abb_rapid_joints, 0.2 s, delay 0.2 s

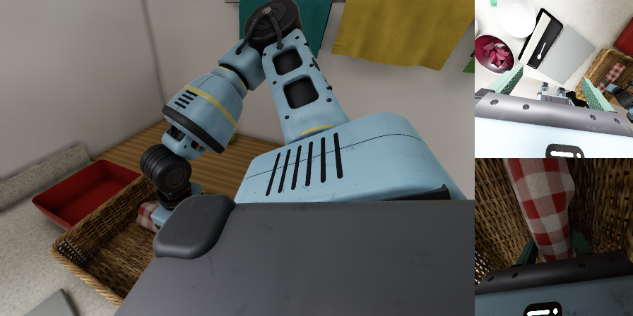R joints -14 124 13 137 90 -57 71, 319 -344 945, -2 -9 -100, -15 -99 9, 56. L joints 153 16 -95 60 124 -115 50, 484 123 1354, 0 0 -100, 0 -100 0, 110. Torso joints 459. Base. Head -72 36. Camera 108 -83 1391, 25 -77 -59, -95 -31 0
T_ROB_R: MoveAbsJ [-14.1,123.9,12.8,137.3,89.7,-57.4,70.5], vmax, fine, tool0;
T_ROB_R: g_MoveTo 56.0;
T_ROB_L: MoveAbsJ [152.5,16.0,-95.2,60.0,123.9,-114.9,50.0], vmax, fine, tool0;
T_ROB_L: g_MoveTo 110.0;
Set_torso [458.6];
Set_base [0.0,0.0,0.0];
Set_head [-72.0,36.1];

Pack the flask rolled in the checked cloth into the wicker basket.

T_ROB_R: MoveAbsJ [-16.9,124.2,12.9,136.8,87.3,-55.9,71.8], vmax, fine, tool0;
T_ROB_R: g_MoveTo 45.9;
T_ROB_L: MoveAbsJ [152.5,15.9,-95.2,59.9,123.8,-114.9,50.0], vmax, fine, tool0;
Set_base [-0.1,0.0,0.0];
